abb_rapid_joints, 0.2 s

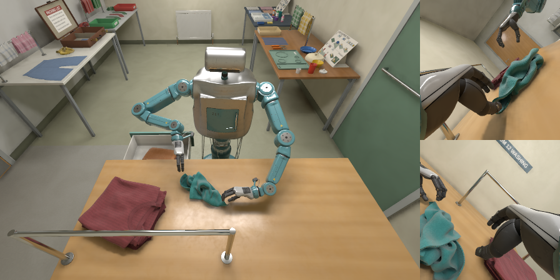R joints 49 63 -60 139 4 -62 71, 492 -194 957, 48 10 -87, 85 18 49, 60, tips 15 9 125, 21 84 125, 4 85 125. L joints 71 26 -93 49 4 50 60, 599 58 849, 19 -69 -70, -19 67 -71, 37, tips 15 -21 124, 21 -73 125, 4 -72 125. Torso joints 279. Base. Camera 1086 24 1793, -69 -8 -72, -10 99 -1
T_ROB_R: MoveAbsJ [48.6,63.0,-60.2,138.6,3.8,-62.0,70.7], vmax, fine, tool0;
T_ROB_R: g_MoveTo 59.9;
T_ROB_R: Set_thumb [15.2,9.4,124.7];
T_ROB_R: Set_index [21.1,83.7,125.2];
T_ROB_R: Set_middle [4.2,84.7,125.4];
T_ROB_L: MoveAbsJ [70.8,26.0,-92.8,48.8,4.3,49.9,60.3], vmax, fine, tool0;
T_ROB_L: g_MoveTo 36.5;
T_ROB_L: Set_thumb [15.2,-21.0,124.1];
T_ROB_L: Set_index [20.8,-72.6,125.1];
T_ROB_L: Set_middle [4.4,-72.4,124.9];
Set_torso [279.3];
Set_base [0.0,0.0,0.0];

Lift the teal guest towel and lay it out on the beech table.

T_ROB_R: g_MoveTo 60.3;
T_ROB_R: Set_thumb [15.4,8.5,124.7];
T_ROB_R: Set_index [21.2,83.8,125.2];
T_ROB_R: Set_middle [4.2,84.4,125.3];
T_ROB_L: MoveAbsJ [70.4,22.6,-92.6,42.9,4.1,53.4,59.9], vmax, fine, tool0;
T_ROB_L: g_MoveTo 36.8;
T_ROB_L: Set_thumb [15.3,-20.7,124.2];
T_ROB_L: Set_index [20.8,-72.0,125.3];
T_ROB_L: Set_middle [4.4,-72.3,124.9];
Set_base [-0.2,0.0,0.0];
